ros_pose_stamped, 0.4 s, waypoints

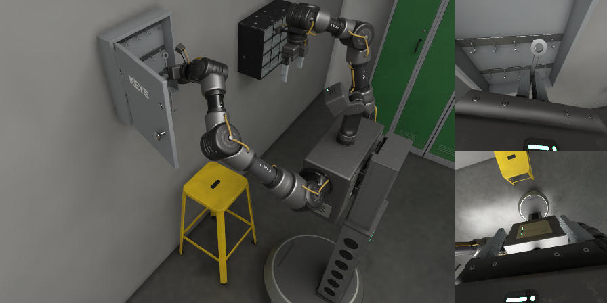R 315 -27 1403, 0 0 -100, 0 -100 0, 110. L 709 223 1392, 92 -16 -36, -24 -95 -19, 8. Camera -174 1053 2110, 42 -58 -70, -81 -59 0
right_pose: {position: {x: 0.3152, y: -0.0266, z: 1.4026}, orientation: {x: -1.000, y: 0.000, z: 0.001, w: 0.001}}
right_gripper: {position: 0.1100}
left_pose: {position: {x: 0.7094, y: 0.2235, z: 1.3922}, orientation: {x: -0.811, y: 0.154, z: -0.564, w: 0.011}}
left_gripper: {position: 0.0076}

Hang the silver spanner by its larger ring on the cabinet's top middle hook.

right_pose: {position: {x: 0.3152, y: -0.0268, z: 1.4026}, orientation: {x: -1.000, y: 0.000, z: 0.001, w: 0.001}}
left_pose: {position: {x: 0.7443, y: 0.2622, z: 1.4643}, orientation: {x: -0.777, y: 0.000, z: -0.629, w: 0.001}}
left_gripper: {position: 0.0011}
